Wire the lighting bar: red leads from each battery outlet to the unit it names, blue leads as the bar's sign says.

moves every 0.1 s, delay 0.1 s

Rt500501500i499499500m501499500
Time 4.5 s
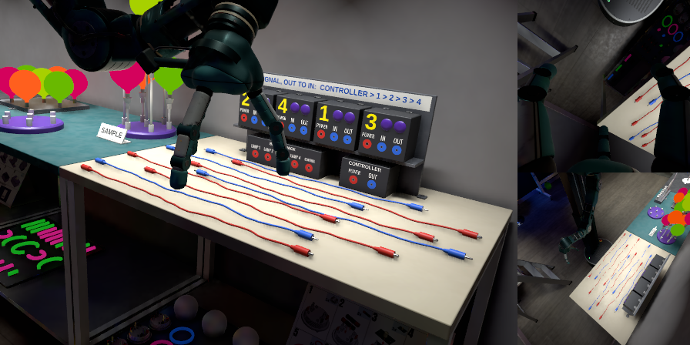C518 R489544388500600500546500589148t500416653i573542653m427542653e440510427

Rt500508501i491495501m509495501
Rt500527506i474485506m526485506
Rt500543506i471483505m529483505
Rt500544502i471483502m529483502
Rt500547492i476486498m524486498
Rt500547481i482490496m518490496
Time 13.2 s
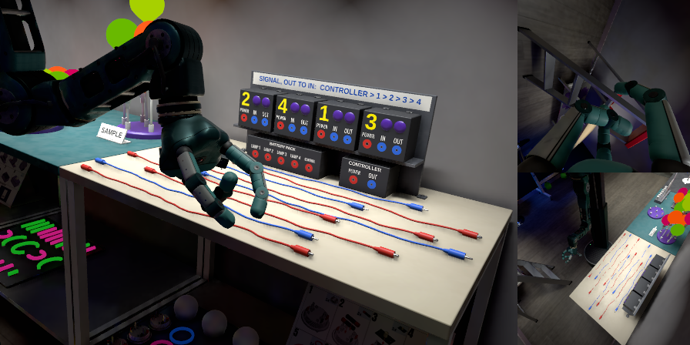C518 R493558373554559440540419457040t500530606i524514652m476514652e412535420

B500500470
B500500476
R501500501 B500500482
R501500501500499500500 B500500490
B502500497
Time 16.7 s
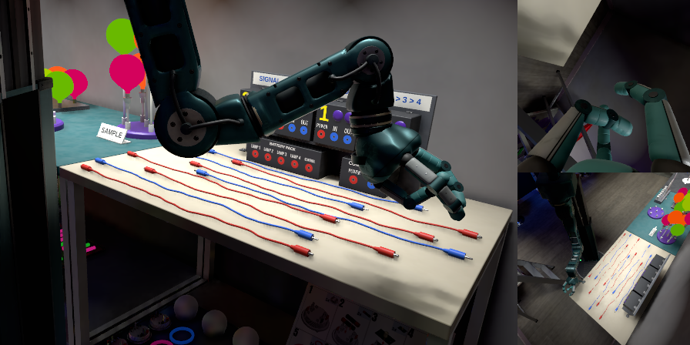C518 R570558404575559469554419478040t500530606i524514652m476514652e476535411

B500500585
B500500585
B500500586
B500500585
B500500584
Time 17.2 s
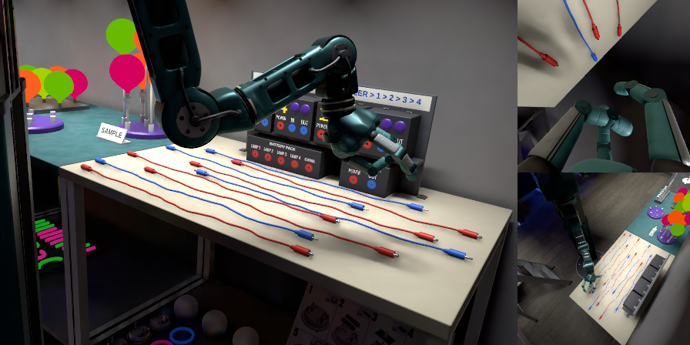C518 R564558447581559494559419496040t500530606i524514652m476514652e472535424

B500500581
B500500577
B500500574
B500500570
B500500565
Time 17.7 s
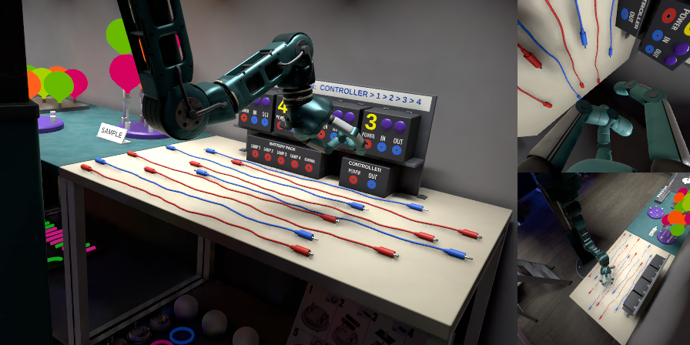C518 R547558481579559517557419513040t500530606i524514652m476514652e466535434

B500500560
B500500554
B500500548
R501500499 B500500541
B500500534
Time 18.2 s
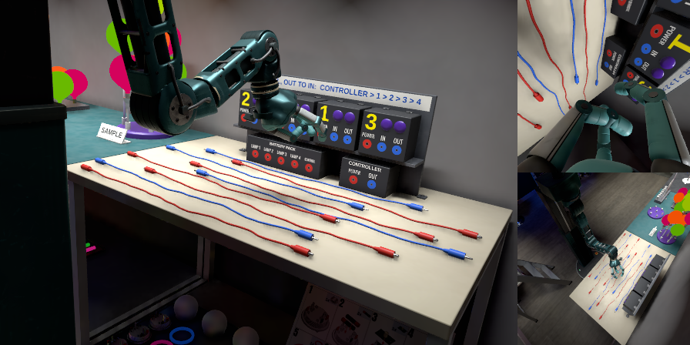C518 R530558502574559532554419524040t500530606i524514652m476514652e460535439

B500500526
B500500519
B500500511
R501500499
hold
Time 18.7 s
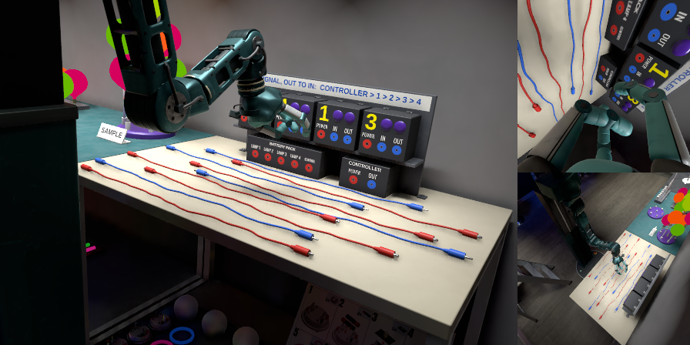C518 R525558507572559537552419527040t500530606i524514652m476514652e458535441

hold
hold
hold
R493496508499494500500
R487492517499488499500
R483490522501485498500
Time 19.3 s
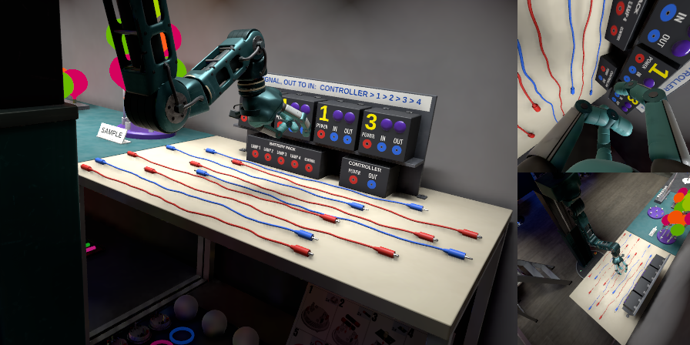C518 R523557509570559540550419531040t500530606i524514652m476514652e458535442

R481489524502483497500
R480489526503482496500
R480489526503482495500
R480488526503482495500
R480488527502482495500
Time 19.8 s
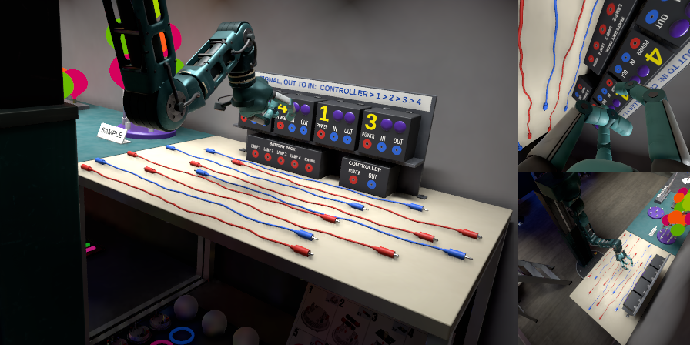C518 R513551523558552562533415541040t500530606i524514652m476514652e457535443

R480488528501482495500
R480488528501481496500
R480488528500481496500
R480487529499482496500
R480487529497482496500
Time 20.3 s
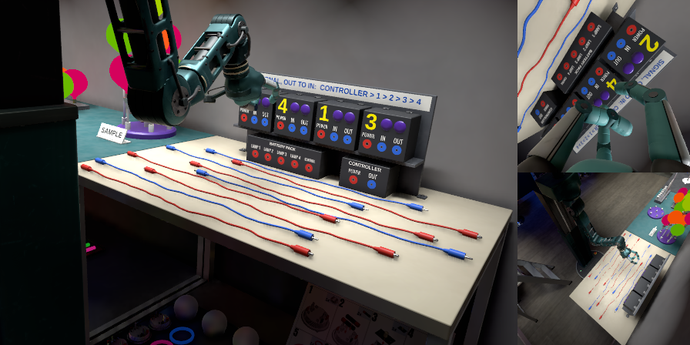C518 R502545539537548580511413547040t500530606i524514652m476514652e458533450

R480487529496482496500
R479487529495482497500
R480486529494482498500
R480486529494482498500
R480486530494482497500
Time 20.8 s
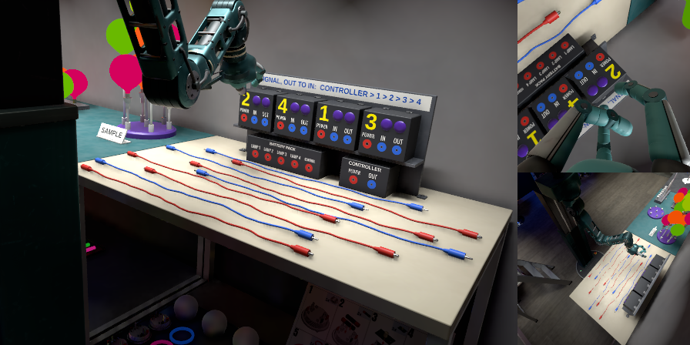C518 R490537555513553584489417555040t500530606i524514652m476514652e461525466

R480487529494483497500
R481486530494483498500
R480486531492483499500
R479487531490485500500
R480489530488489502500
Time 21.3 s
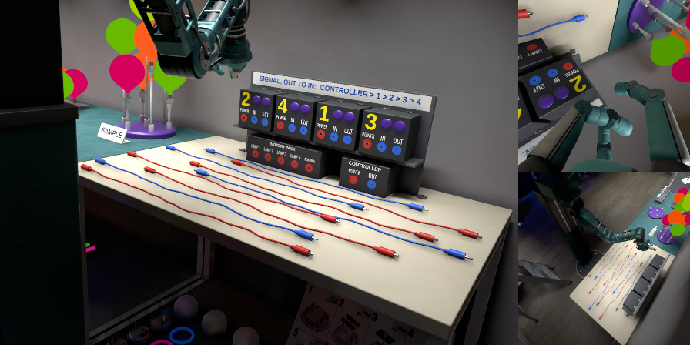C518 R479531572489564576468425558040t500530606i524514652m476514652e463509484

R481492527486493503500
R485494521485497504500
R489497515486500504500
R493500510489501503500
R494501506492501502500
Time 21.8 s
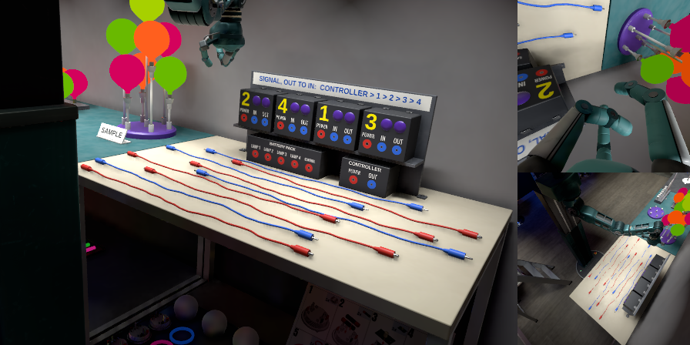C518 R471528583478579557467439572040t500530606i524514652m476514652e463483501

hold
R499500501498500500500
hold
hold
hold
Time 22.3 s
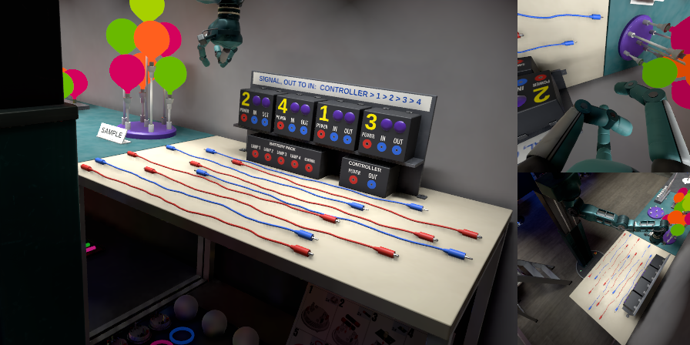C518 R470528584477582552468443576040t500530606i524514652m476514652e463476503

R500503499
R500507499e500510499
R500512500e500515500
R501517500e500519500
R501521501e500521500
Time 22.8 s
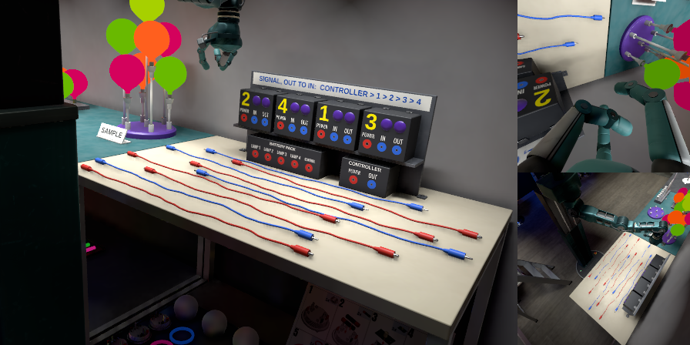C518 R470532584477582553468443575040t500530606i524514652m476514652e463482503

R500525500e500524499
R500528500e500525499
R500527500e500525499
R500525500e500524500
R500523500e500523500
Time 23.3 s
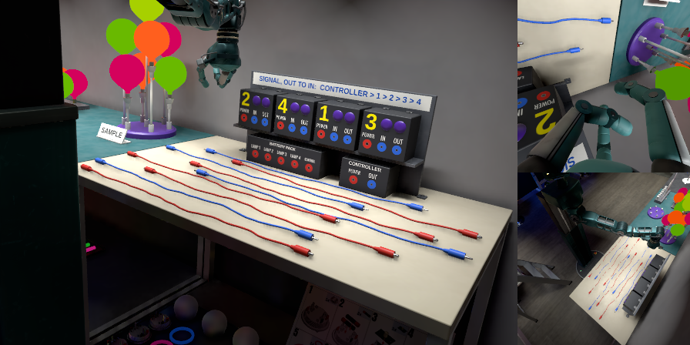C518 R470546584477582553468443576040t500530606i524514652m476514652e463495503

R500522500e500523500
R500523500e500523500
R500523500e500523500
R500523500e500523500
R500522500e500523500
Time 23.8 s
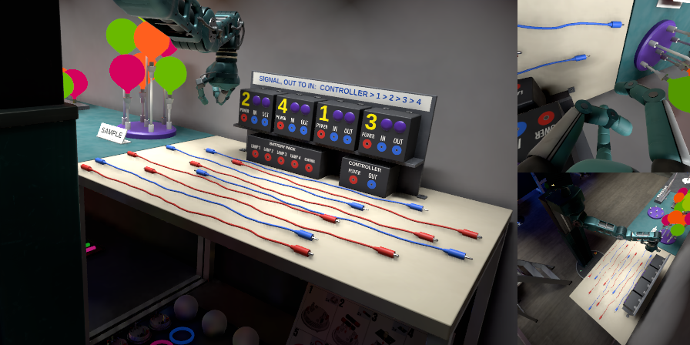C518 R470559584477582553468443576040t500530606i524514652m476514652e463507503

R500522500e500523500
R500523500e500523500
R500522500e500523500
R500523500e500523500
R500523500e500523500
